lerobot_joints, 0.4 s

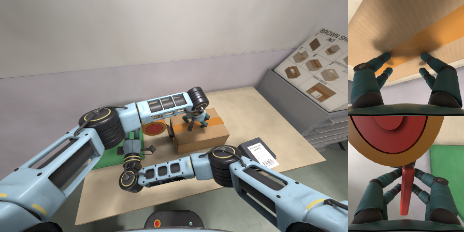R joints 49 -11 -105 78 -39 -86 -64, 457 189 174, 97 22 0, -5 23 -97, 15, tips 20 -12 130, 19 19 131, -19 16 130, -19 -15 130. L joints 73 -4 -85 65 -123 74 138, 537 -109 126, 31 -14 -94, 39 92 0, 59, tips 19 37 131, 19 -38 131, -19 -38 131, -19 38 131. Torso joints 764. Base. Head 0 50. Camera 128 3 641, 65 0 -76, 0 -100 0
{"right_j1.pos": 49.5, "right_j2.pos": -11.4, "right_j3.pos": -105.5, "right_j4.pos": 77.6, "right_j5.pos": -39.2, "right_j6.pos": -86.1, "right_j7.pos": -63.7, "right_grip.pos": 13, "right_thumb_x.pos": 19.9, "right_thumb_y.pos": -11.7, "right_thumb_z.pos": 129.5, "right_index_x.pos": 18.6, "right_index_y.pos": 19.3, "right_index_z.pos": 131.1, "right_middle_x.pos": -18.6, "right_middle_y.pos": 16.0, "right_middle_z.pos": 129.6, "right_ring_x.pos": -18.6, "right_ring_y.pos": -15.1, "right_ring_z.pos": 130.4, "left_j1.pos": 72.5, "left_j2.pos": -3.6, "left_j3.pos": -85.3, "left_j4.pos": 65.1, "left_j5.pos": -122.9, "left_j6.pos": 74.0, "left_j7.pos": 137.7, "left_grip.pos": 53, "left_thumb_x.pos": 18.6, "left_thumb_y.pos": 37.2, "left_thumb_z.pos": 131.1, "left_index_x.pos": 18.6, "left_index_y.pos": -38.4, "left_index_z.pos": 131.3, "left_middle_x.pos": -18.6, "left_middle_y.pos": -38.1, "left_middle_z.pos": 131.1, "left_ring_x.pos": -18.6, "left_ring_y.pos": 38.1, "left_ring_z.pos": 131.1, "t1.pos": 764.4, "forward.pos": 0.0, "left.pos": 0.0, "turn_left.pos": 0.0, "pan.pos": 0.0, "tilt.pos": 49.6}

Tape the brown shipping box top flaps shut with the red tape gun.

{"right_j1.pos": 48.2, "right_j2.pos": -12.8, "right_j3.pos": -105.5, "right_j4.pos": 74.5, "right_j5.pos": -39.7, "right_j6.pos": -85.3, "right_j7.pos": -61.7, "right_grip.pos": 0, "right_thumb_x.pos": 18.9, "right_thumb_y.pos": 11.2, "right_thumb_z.pos": 117.6, "right_index_x.pos": 17.6, "right_index_y.pos": -24.8, "right_index_z.pos": 102.6, "right_middle_x.pos": -19.6, "right_middle_y.pos": -25.4, "right_middle_z.pos": 98.7, "right_ring_x.pos": -19.6, "right_ring_y.pos": 25.5, "right_ring_z.pos": 101.4, "left_j1.pos": 71.7, "left_j2.pos": -3.7, "left_j3.pos": -86.0, "left_j4.pos": 64.5, "left_j5.pos": -123.6, "left_j6.pos": 72.9, "left_j7.pos": 138.3, "left_grip.pos": 56, "left_thumb_x.pos": 20.6, "left_thumb_y.pos": 39.2, "left_thumb_z.pos": 132.1, "left_index_x.pos": 18.6, "left_index_y.pos": -38.5, "left_index_z.pos": 132.4, "left_middle_x.pos": -18.6, "left_middle_y.pos": -38.5, "left_middle_z.pos": 130.8, "left_ring_x.pos": -18.6, "left_ring_y.pos": 38.5, "left_ring_z.pos": 131.2, "t1.pos": 763.6, "forward.pos": 0.1, "left.pos": -0.3, "turn_left.pos": 0.0, "pan.pos": 0.0, "tilt.pos": 49.5}
